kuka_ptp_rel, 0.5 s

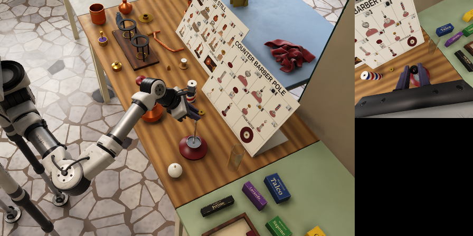R joints 76 85 -77 112 -121 74 47, 814 -192 237, 66 -12 -74, -18 -98 0, 21. Torso joints 625. Base. Camera 480 -841 1180, 22 56 -80, 94 -35 2

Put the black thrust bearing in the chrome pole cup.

PTP_REL {A1 0.11, A2 -0.84, A3 -1.03, A4 0.06, A5 -1.17, A6 -0.67, A7 0.16}
GRIP(0.0)
